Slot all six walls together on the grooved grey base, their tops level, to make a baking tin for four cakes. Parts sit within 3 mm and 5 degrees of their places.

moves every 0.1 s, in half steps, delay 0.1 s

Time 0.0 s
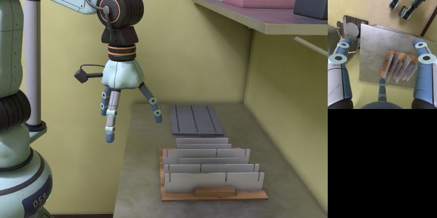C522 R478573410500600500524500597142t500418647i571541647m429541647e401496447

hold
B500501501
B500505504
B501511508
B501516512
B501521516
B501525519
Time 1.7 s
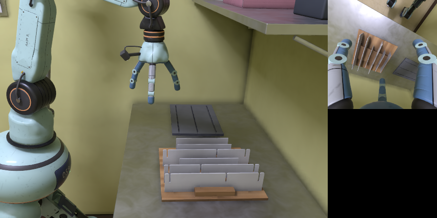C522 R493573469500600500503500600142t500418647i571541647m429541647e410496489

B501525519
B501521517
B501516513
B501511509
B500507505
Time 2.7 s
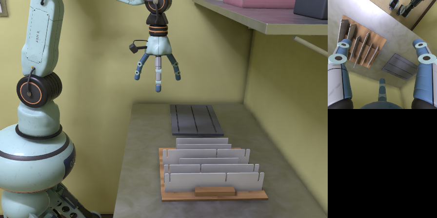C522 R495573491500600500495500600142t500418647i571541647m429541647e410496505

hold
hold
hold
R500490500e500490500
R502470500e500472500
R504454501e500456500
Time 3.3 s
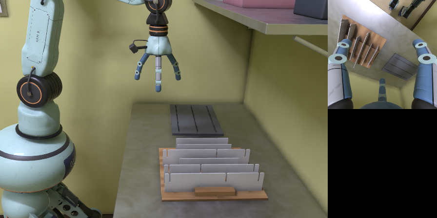C522 R495572492500600500495500600142t500418647i571541647m429541647e410496505

R504452501500500500500e500450500
R502458500e500450500
R498470500e502450499
Re502470499
R498502500
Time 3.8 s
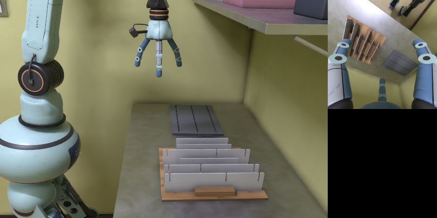C522 R495560492500600500495500600142t500418647i571541647m429541647e411483505

hold
hold
hold
R510514494t500503500i497498500m503498500
R515528489t500512500i490494500m510494500
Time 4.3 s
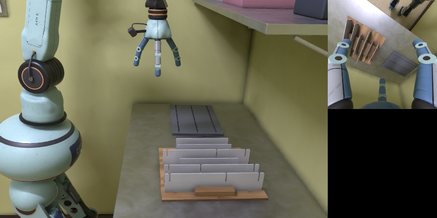C522 R495560492500600500495500600142t500418647i571541647m429541647e410482505

R519546482i490494500m510494500
R524562475t500510499i491495499m509495499
R535580467t500506500i491495500m509495500
R542590461t500505500i490495500m510495500
R548594454t500505500i490494500m510494500
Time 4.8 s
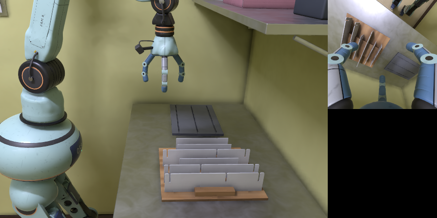C522 R502577485500600500495500600114t500434647i556532647m444532647e425486501

R551594449t500507500i490494500m510494500
R556588446t500508500i490494500m510494500
R561582443498498500500t500508500i490494500m510494500
R564574437t500508500i490494500m510494500
R570570432t500509500i490494500m510494500
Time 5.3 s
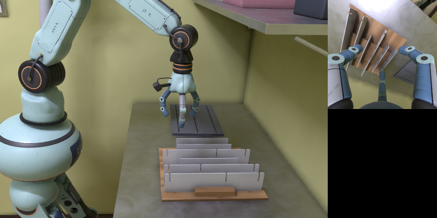C522 R517602471499600500494500600083t500445647i540523647m460523647e447499492

R570562432t500509500i489494500m511494500
R567552434t500511500i489494500m511494500
R561538443t500512500i489494500m511494500
R550528452t500512500i489494500m511494500
R535518467t500512500i495497500m505497500
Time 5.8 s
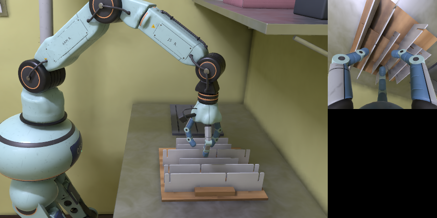C522 R534615455499600500494500600052t500459647i526515647m474515647e461515483

R521510480t500513500i495497500m505497500
R511504490t500512500
Rt500507497i488493495m512493495
Rt500504500i499499500m501499500
hold
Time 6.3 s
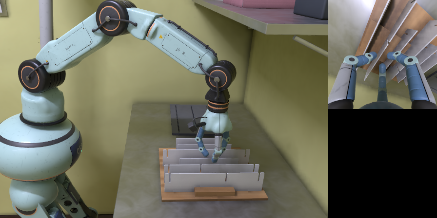C522 R539618450499600500494500600021t500478645i514508645m486508645e465521480

Rm495503502
R501510502
R501520504i501501500
R501526504
R503526505500500498500
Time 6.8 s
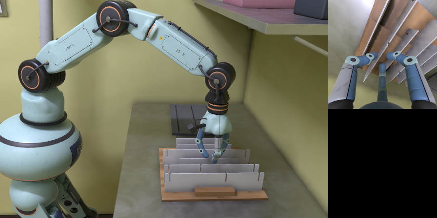C522 R539620451499600500494500600026t500479647i518510647m482511647e466522480

R501526502
R500526500
R500524500
R500520500
R500512500
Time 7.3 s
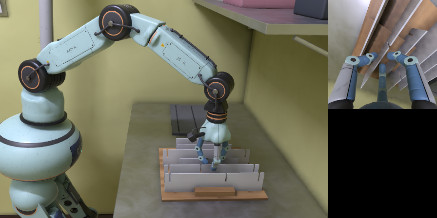C522 R540627451500600500494500600026t500479647i518511647m482511647e468525479

hold
hold
Rt500506500i495497500m505497500
hold
Rt500506500i495497500m505497500
Rt500506500i495497500m505497500
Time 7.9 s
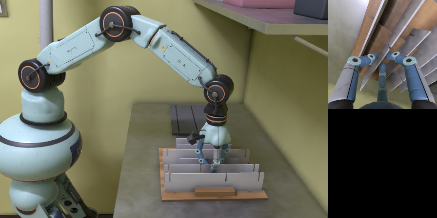C522 R540629451500600500494500600017t500484647i514508647m485508647e468526479

Rt500506500i495497500m505497500
Rt500506500i495497500m505497500
Ri495497499m506497499
Rt500500499i499499499m506496499
Rt500503499i498498499m502498499
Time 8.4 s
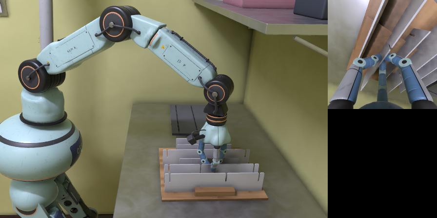C522 R540629451500600500494500600006t500490648i509506648m491506648e468526479

Rt500516492i484490490m515490490
Rt500527483i471483476m527483476
Rt500533475i465478465m534478464
R500498500i468478466
R500486502t500531477i467479466m534479465
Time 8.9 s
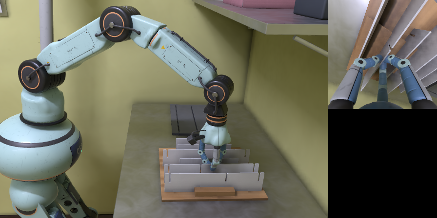C522 R540629451500600500494500600000t500492646i505505645m495505646e468526479

R500472502
R500460500
R500452502
R497438512500504500500
R495428528500510500500
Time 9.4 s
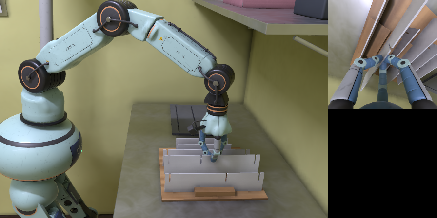C522 R540618452500600500495500600000t500492646i505505645m495505646e465520481

R491432562500524500500
R486448595502536500500
R483468613502542500500
R481482621501544502500
R481492621501544502500
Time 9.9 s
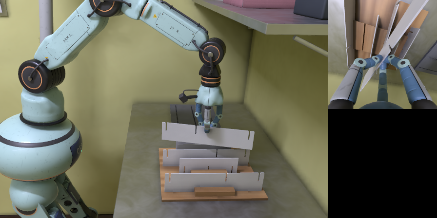C522 R536606474501600500523500597000t500492646i505505645m495505646e459509491

R482498625502546500500
R482500625502548500500
R481500621502546500500
R481498621502546500500
R481500621502546499500
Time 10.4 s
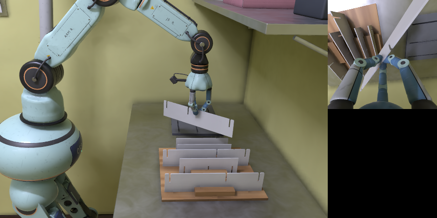C522 R530605507500600500562500578000t500492646i505505645m495505646e453503505

R481500625502546499500
R481500623502546500500
R483498621502546500500
R483500621502546500500
R481504623502546500500m533479465
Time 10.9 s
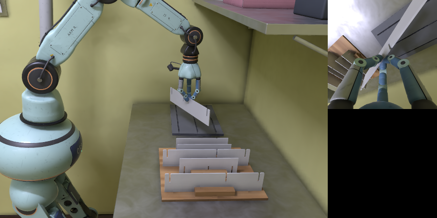C522 R525605541501600500589499545000t500496645i504503645m495503645e450501519

R481514621502546500500
R483528615502544499500
R484544601502540499500t500527479
R490558569502526500500
R496564536502514500500
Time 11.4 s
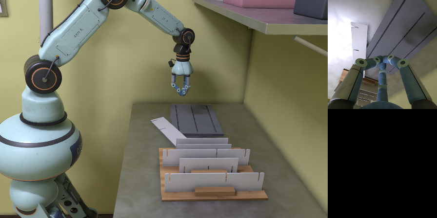C522 R519613571501600500600499507000t500496645i504504645m495504646e452506533

R499552514
R500532502t500522484i472483474m529483473
R500516498t500516489i479487482m522487481
Rt500510493i486491489m515492488
R500500500t500504497i494496495m507496495
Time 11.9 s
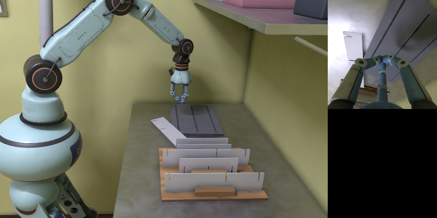C522 R519623574501600500600499503000t500495645i505504645m494504645e455512537

Rt500499499i500500499m501500499
R499500498t500498500i500501500m500500499
R497502485500496498500t500486504i511507504m489506503
R497504468500492498500t500462505i533520505m467519505
R496504456499490498500t500453502i546526501m455526501
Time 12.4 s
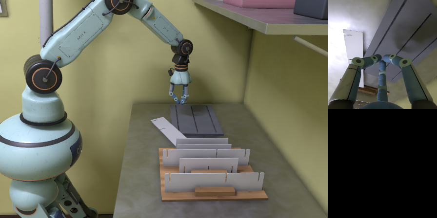C522 R519623572502600500600498505014t500484647i512508647m488507647e455511536

R494504447499488496500t500459498i538521498m462522498
R493504445501486496500t500477496m478512496
R493504445501486496500m491505498
R493504445499486496500i503501499
R493506445499486496500t500499500
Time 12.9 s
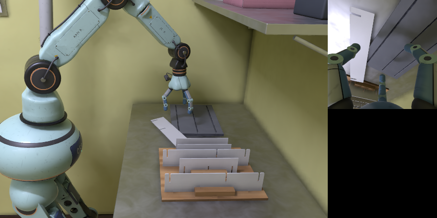C522 R517624557506600501598494517112t500436646i555532647m445532647e453506529

R494506447499488496500t500501500m500500499
R495506445501488496500m501499499
R493504445501486496500i500499500
R493506445501486496500
R495508445499486496500
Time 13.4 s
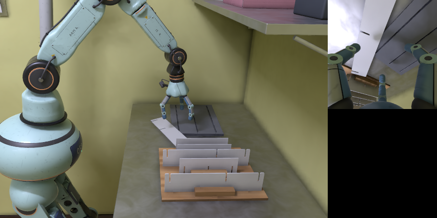C522 R516626542509600503595490530111t500437646i555532647m446531646e451502522

R495510445499488496500
R494514447501488496500
R493520453501488496500
R494524472
R498524489500498500500
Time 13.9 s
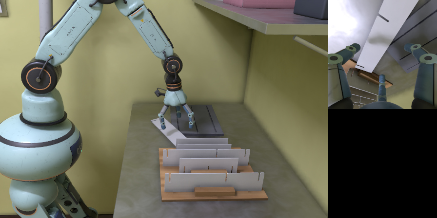C522 R514630528513599505590486540111t500437646i555531647m446531646e451502515

R500516498
hold
hold
R500512500
R500524502500500502500
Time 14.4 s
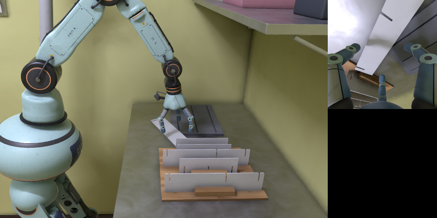C522 R514633528513599505590486541111t500437646i555531647m446531646e453503515

R500530502501502502500
R502528500
R500524500
R500518500
R500510500
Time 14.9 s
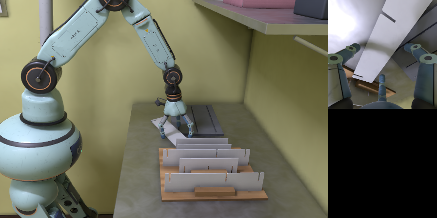C522 R514640528511599506591487540111t500437646i555531647m446531646e457507515

hold
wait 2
R500500500500500502500t500512500i490495499m511494500
hold
R500502500498500501500i491495500m505497500
Rt500497500m503498500
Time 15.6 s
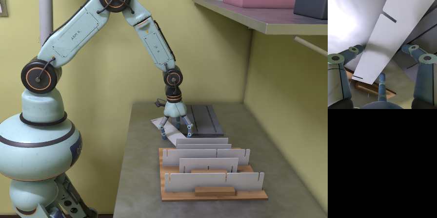C522 R514641528511599506591488540094t500446646i548528646m453527646e458508516

Rt500506501i484491499m516490499
Rt500521498i469482492m533481492
Rt500534493i459476483m542476483
R502502500498500501500t500526495i475483490m525483490
Rt500527495i490485495m511482494
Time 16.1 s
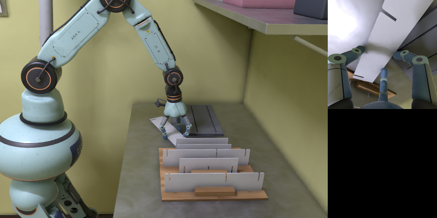C522 R514641528510599505591489540062t500447647i524521644m477522644e458508516

R500500502500500500500t500520497i509489502m492486501
R498492500t500516499i514492504m486488503
R496484499t500513499i517494504m485491503
R482484498500504500500t500511499m488494501
R464488497500508502500t500509500i507494500m493496501
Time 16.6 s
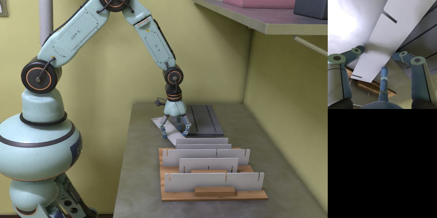C522 R514639528510599504591489540065t500446647i527522646m474520646e457507516

R452494495500512502500t500503500i501503500m501497499
R446498493500512502500t500501500i500504500m503499499
R448500494500512502500t500499500i507507500m494504500
R448500492500512502500t500497500i511507500m489507501
R450502486500512502500t500497500
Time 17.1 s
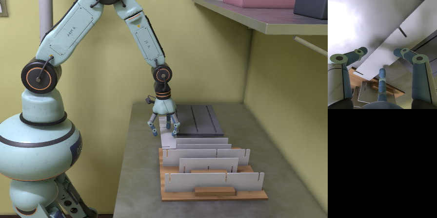C522 R502638526509600503595490531068t500453646i534519646m466520646e451501515

R470502489
hold
R500500500
hold
R500500500500502500500t500492500i507504500m493504500
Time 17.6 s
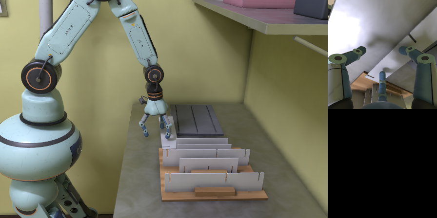C522 R495638524509600502596491526085t500450646i543525646m457525647e448499515

R502498500500510502500t500488500i510506500m490506500
R505496503500518502500
R507496504499526504500i505503500
R507496504499530504500
R505496503501532504500
